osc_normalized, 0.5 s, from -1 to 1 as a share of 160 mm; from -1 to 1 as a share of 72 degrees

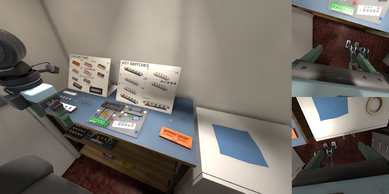R 414 -377 200, 0 0 -100, 0 -100 0, 110. L 303 383 226, 0 0 -100, 0 -100 0, 110. Base. Camera 194 28 472, 76 25 -60, 32 -95 0

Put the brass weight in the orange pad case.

[0.000, 0.000, 0.000, 0.000, 0.000, 0.000, -1.00, 0.010, 0.021, -0.022, -0.024, -0.008, 0.019, -1.00, 0.000, 0.000, 0.000]
